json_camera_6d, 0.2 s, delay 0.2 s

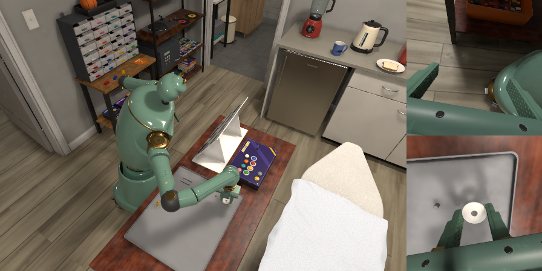R 119 329 1335, -3 71 70, 94 27 -23, 37. L -232 -83 2011, 49 83 28, -61 55 -57, 110. Base. Camera 1930, 3 -71 -71
{"right": {"position": [0.119, 0.329, 1.335], "rotation": [0.349, -0.653, 0.673, 0.937, 0.266, -0.228], "gripper": 0.037}, "left": {"position": [-0.232, -0.083, 2.011], "rotation": [0.628, -0.108, -0.771, -0.606, 0.553, -0.571], "gripper": 0.110}, "base": [0.000, 0.000, 0.000]}

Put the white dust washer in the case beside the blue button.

{"right": {"position": [0.121, 0.328, 1.333], "rotation": [0.349, -0.652, 0.673, 0.937, 0.264, -0.230], "gripper": 0.026}, "left": {"position": [-0.232, -0.084, 2.010], "rotation": [0.628, -0.108, -0.771, -0.606, 0.553, -0.571], "gripper": 0.110}, "base": [0.000, 0.000, 0.000]}
